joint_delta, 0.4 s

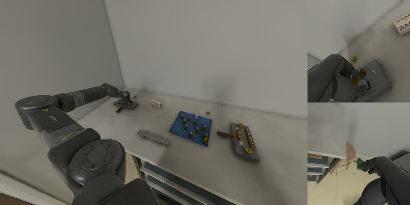R joints 5 80 46 130 -90 102 -147, 319 -387 242, 0 0 -100, 100 0 0, 96, tips 15 -12 123, 21 106 124, 4 106 125, -13 107 122, -28 104 102. L joints 81 117 -92 88 87 -32 10, 265 757 54, 10 12 -99, -82 -55 -14, 2, tips 15 -35 124, 16 -59 125, 7 -45 63, -10 -42 56, -22 -42 51. Torso joints 246. Base. Head 56 32. Camera 82 75 502, 43 70 -57, 82 -57 -7

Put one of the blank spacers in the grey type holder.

L499500489501500510502498t501488496i502511496m500500500r500500500l501501500 B500500500
